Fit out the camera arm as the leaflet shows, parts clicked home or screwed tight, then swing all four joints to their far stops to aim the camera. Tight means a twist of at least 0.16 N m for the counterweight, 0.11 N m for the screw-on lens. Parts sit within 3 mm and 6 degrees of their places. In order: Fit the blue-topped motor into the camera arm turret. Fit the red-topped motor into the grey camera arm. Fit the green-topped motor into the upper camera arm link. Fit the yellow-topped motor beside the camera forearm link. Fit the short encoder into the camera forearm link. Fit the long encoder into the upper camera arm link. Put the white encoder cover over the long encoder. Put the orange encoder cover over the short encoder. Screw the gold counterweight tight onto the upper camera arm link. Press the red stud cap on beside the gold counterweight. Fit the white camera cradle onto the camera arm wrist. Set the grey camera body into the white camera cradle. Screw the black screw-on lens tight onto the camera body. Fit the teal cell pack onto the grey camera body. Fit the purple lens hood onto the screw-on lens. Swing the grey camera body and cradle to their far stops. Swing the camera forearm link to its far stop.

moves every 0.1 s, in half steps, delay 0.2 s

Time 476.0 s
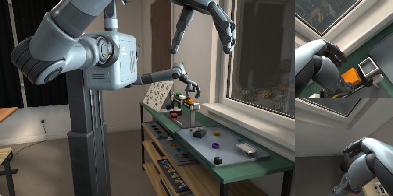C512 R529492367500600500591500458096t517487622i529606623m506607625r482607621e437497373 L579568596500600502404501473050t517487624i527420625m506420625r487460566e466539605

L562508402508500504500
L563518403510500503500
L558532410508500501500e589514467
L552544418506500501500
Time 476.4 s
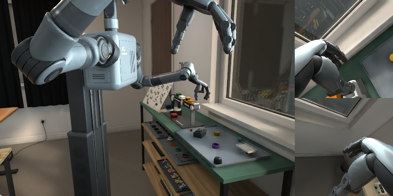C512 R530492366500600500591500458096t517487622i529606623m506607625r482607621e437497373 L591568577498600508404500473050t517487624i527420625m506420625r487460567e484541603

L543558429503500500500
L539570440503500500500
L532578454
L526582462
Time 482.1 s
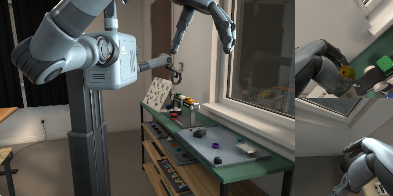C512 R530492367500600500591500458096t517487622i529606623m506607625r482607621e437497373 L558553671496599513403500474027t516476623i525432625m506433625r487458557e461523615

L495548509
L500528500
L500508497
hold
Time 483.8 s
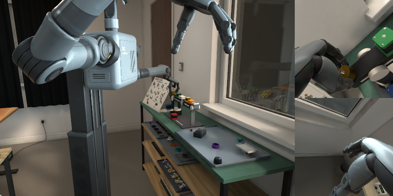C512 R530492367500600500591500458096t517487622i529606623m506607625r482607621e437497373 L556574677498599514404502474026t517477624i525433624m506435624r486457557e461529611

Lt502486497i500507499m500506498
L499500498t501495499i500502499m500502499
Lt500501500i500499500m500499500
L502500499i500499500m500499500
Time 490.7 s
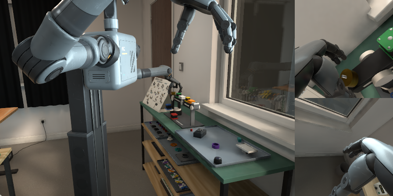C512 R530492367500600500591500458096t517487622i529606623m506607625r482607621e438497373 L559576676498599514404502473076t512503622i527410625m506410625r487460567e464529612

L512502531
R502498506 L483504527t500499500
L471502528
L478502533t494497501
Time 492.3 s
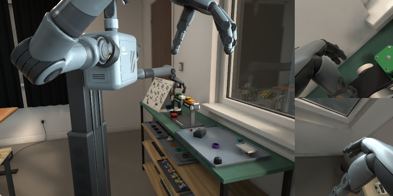C512 R530493366500600500591500458096t517487622i529606623m506607625r482607621e437497373 L566575675497599514404501474073t520500624i527410625m506410625r487460567e469529613

R501498507 L491504543t492496500
L504504540t492493500
L485502510t494492500
R502500499 L465498472t497492500e446502490
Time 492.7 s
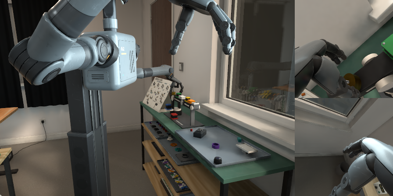C512 R529493366500600500591500458096t517487622i529606623m506607625r482607621e437497373 L561575680497599514404501473075t519502623i527410625m506410625r487460567e469528614

L487498439t500497500
L528494429t503501500
L549498468
L543504519t503503500
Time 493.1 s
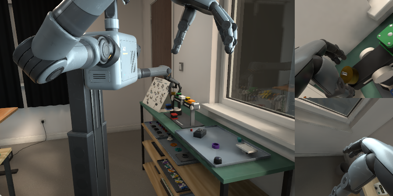C512 R530492367500600500591500458096t517487622i529606623m506607625r482607621e437497373 L558576677498599514404502473067t513494623i527410625m506410625r487460567e463528612

R507500505 L515506534
L484502525
R496498501 L470500527t496497501
L475504536t493497501
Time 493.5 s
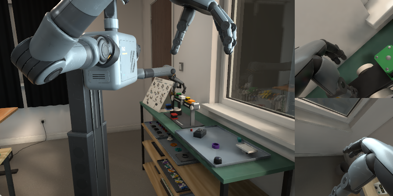C512 R530493366500600500591500458096t517487622i529606623m506607625r482607621e437497373 L566575675497599514404501474073t520500623i527410625m506410625r487460567e469528613

R501496507 L491504543
L503504539t492493500
L483504511t494491500
R502502499 L463500473t497492500
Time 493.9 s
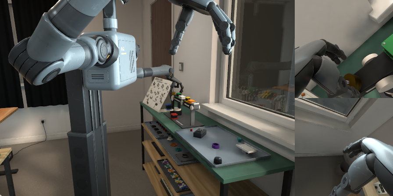C512 R529493366500600500591500458096t517487622i529606623m506607625r482607621e437497373 L561575680497599514404501473076t518502623i527410625m506410625r487460567e469527614

L487496439t500496500
L527494425t503501500
L533498448t504503500
L518504483
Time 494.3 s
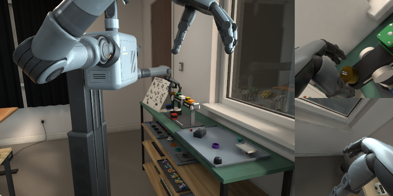C512 R530492367500600500591500458096t517487622i529606623m506607625r482607621e437497373 L558576677498599514404502473067t513494624i527410625m506410625r487460567e463528612

hold
hold
hold
hold
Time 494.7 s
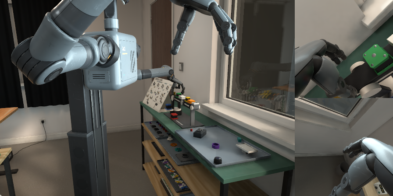C512 R530493367500600500591500458096t517487622i529606623m506607625r482607621e437497373 L563576670497599514404501474069t517496624i527410625m506410625r487460567e464530611

L499498498
L499498498
hold
hold
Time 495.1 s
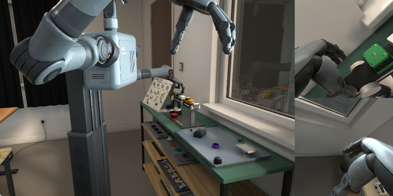C512 R529493366500600500591500458096t517487622i529606623m506607625r482607621e437497373 L562575670498599514404502474070t517496624i527410625m506410625r487460567e464530611

hold
hold
L515500519
L527500537
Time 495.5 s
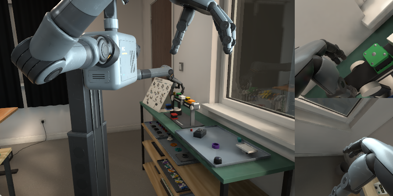C512 R530492367500600500591500458096t517487622i529606623m506607625r482607621e437497373 L562575670498599514404501474070t517496624i527410625m506410625r487460567e463530611

L512500534
L485500522
L476500524t497497500
R497498502 L478502533t494497500
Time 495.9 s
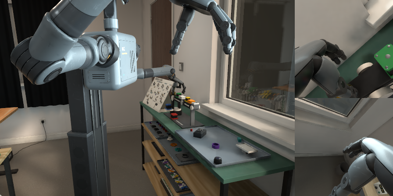C512 R530493366500600500591500458096t517487622i529606623m506607625r482607621e437497373 L565575675498599514404501474072t520499623i527410625m506410625r487460567e469528613

L492502542t493496500
L503502539t493494501
L483502508t494493501
L458500477t497493501
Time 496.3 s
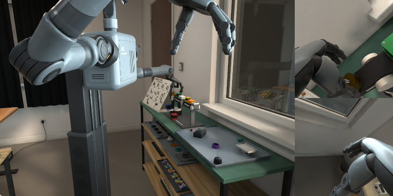C512 R529493366500600500591500458096t517487622i529606623m506607625r482607621e437497373 L561575680497599514404501473074t519501623i527410625m506410625r487460567e469527614

L460498476t500497500
R492500493 L481494489t503501500
hold
Lt503502500
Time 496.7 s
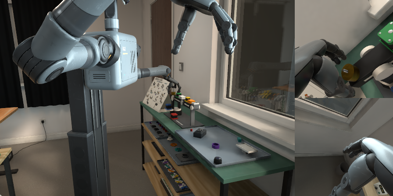C512 R530493367500600500591500458096t517487622i529606623m506607625r482607621e437497373 L556576679498599514404502474067t513494624i527410625m506410625r487460567e463528612

L504504502
Lt501501500
L514498479
R498500497 L539500446
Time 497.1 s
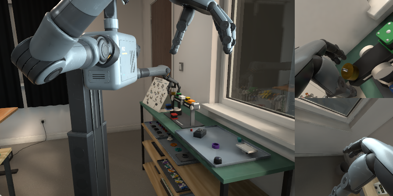C512 R530492367500600500591500458096t517487622i529606623m506607625r482607621e437497373 L556576679498599514404501474069t517496624i527410625m506410625r487460567e462528612

L554502452
L550504498
L528502529
L497500528
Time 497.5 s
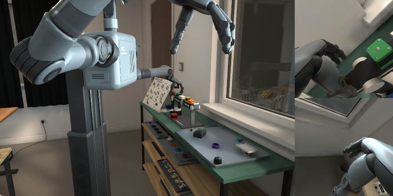C512 R529492366500600500591500458096t517487622i529606623m506607625r482607621e437497373 L562575672498599514404502474070t517496624i527410625m506410625r487460567e465530612

R498498504 L474500526
L472500530t495498500
L483502539
L499502547t492496500
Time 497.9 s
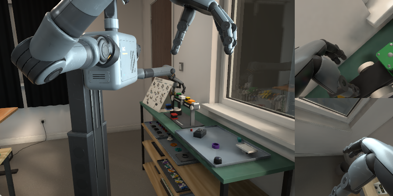C512 R530493366500600500590500457096t517487622i529606623m506607625r482607621e437497373 L565575676497599514404501473071t524497624i527410625m506410625r487460567e469528613

L495504529t491492500
L471502492t493490500
R500502497 L473500453t496492500
R494502492 L510494426t501499500
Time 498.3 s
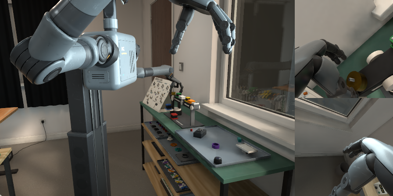C512 R530492367500600500591500458096t517487622i529606623m506607625r482607621e437497373 L561576683498599514404501473074t516500623i527410625m506410625r487460567e470527614

L540494445t504502501
L547502498
L531506532t502502500
R505498506 L498504530
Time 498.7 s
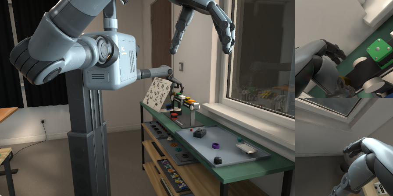C512 R529492366500600500591500458096t517487622i529606623m506607625r482607621e437497373 L562575671498599515404502474068t514494624i527410625m506410625r487460567e465530612

L477500523
R496498501 L472502530t495496500
R498498504 L481502541
L496504549t492498500
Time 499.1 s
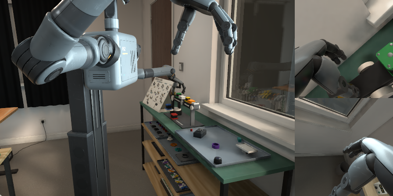C512 R530493366500600500591500457096t517487622i529606623m506607625r482607621e437497373 L565575675497599514404501473071t523498624i527410625m506410625r487460567e469528613

R504496512 L487506538t484497500
L456506512t479492500
R500494513 L458504480t476489501
L505504442t490493500e470508488
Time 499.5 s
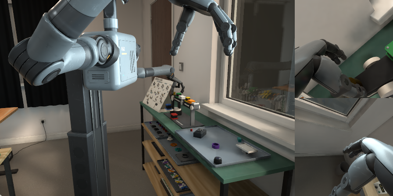C512 R530493365500600501590500457096t517487622i529606623m506607625r482607621e437497373 L563575679498599513404501472077t533503623i527410625m506410625r487460567e471527614

R496500498 L546498445t502500501
R498504488 L557498485t506503500
R500504490 L537498517t506503500
R500500500 L500500526
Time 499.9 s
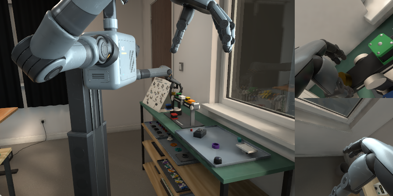C512 R530492368500600500591500458096t517487622i529606623m506607625r482607621e438497373 L561576673498599514404502473067t511494624i527410625m506410625r487460567e464529612

L477502529
R499496508 L473502534t498494501
L484500538t494493501
L501500543t493493501
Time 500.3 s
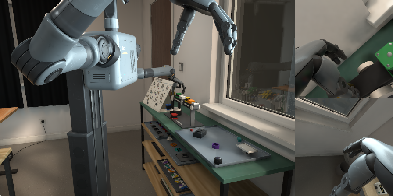C512 R529493366500600500591500458096t517487622i529606623m506607625r482607621e437497373 L564576676497599514404501473074t522501623i527410625m506410625r487460567e468528613

R505498506 L488504533t487491500
R504496512 L458504511t482487501
L446504500t480485500
L466504499t488490500
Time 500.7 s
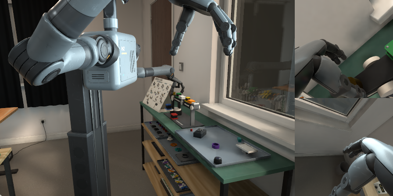C512 R529493365500600501590500457096t517487622i529606623m506607625r482607621e437497373 L563575679498599513404501472078t531504623i527410625m506410625r487460567e470527614

L491498495t501501500
R500504490 L505496491t504505500
Lt505506500
L506500498
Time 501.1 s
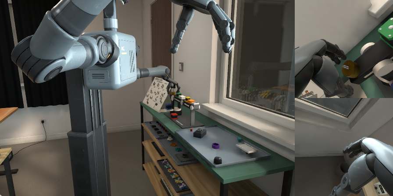C512 R530492368500600500591500458096t517487622i529606623m506607625r482607621e437497373 L555576680498599514404502473064t512491624i527410625m506410625r487460567e462527613

hold
L510500487
L534498450
L551498452
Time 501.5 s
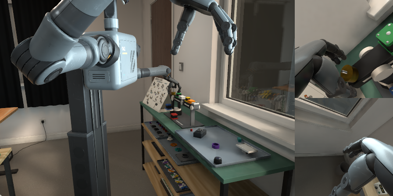C512 R530493366500600500591500458096t517487622i529606623m506607625r482607621e437497373 L556576679498599514404502474070t516496624i527410625m506410625r487460567e463527613

L549498494
L526500526
R501498504 L496502527
R499496506 L476502527t498498500
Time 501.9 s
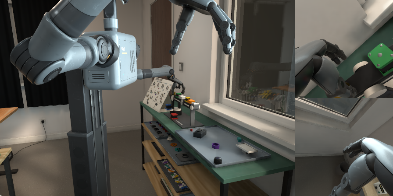C512 R529493366500600500591500458096t517487622i529606623m506607625r482607621e437497373 L565575673497599514404501474070t517496624i527410625m506410625r487460567e467529613

R499496506 L473504534t495498500
L481504543
L492506550t485502500
R500494513 L478508540t480502500
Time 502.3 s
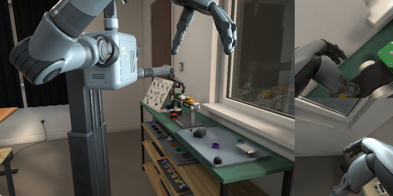C512 R529493365500600500590500457096t517487622i529606623m506607625r482607621e437497373 L564575676498599513404502473068t528494624i527410625m506410625r487460567e469528613

R501494517 L447508517t475499500
R498492517 L434508507t472498500
L449510513501504502500t471504498
Lt493501499
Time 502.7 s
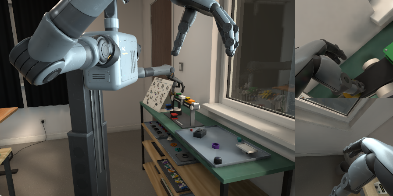C512 R530494365500600501590501457096t517487622i529606623m506607625r482607621e437497373 L563575678498599513404502472066t534492624i527410625m506410625r487460567e468527613

R498502494 L508500494500504500500t505501500
R499506486 L517496486501504502500t509500501
L514496489
Lt504500500
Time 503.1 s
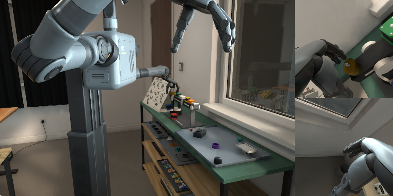C512 R530492368500600500591500458096t517487622i529606623m506607625r482607621e438497373 L554576681498599514404502472070t510497623i528410625m506410625r487460567e462528613

L494502505
R498498507 L491502502t501495500i500505500m500505500
R502500503 L492500493t500489500i499511500m500511500
L494498487t500487500i499511500m500512500
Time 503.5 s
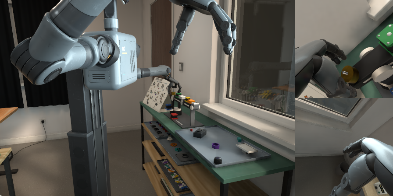C512 R529492366500600500591500458096t517487622i529606623m506607625r482607621e437497373 L557576679498599514403501474070t517496623i528410625m506410625r487460567e464527613

L496498485t500488500i499511500m500512500
L497500490t500490500i499512500m500513500
Lt500491500i499512500m500513500
R501498502 L497502502t500491500i499512500m500512500
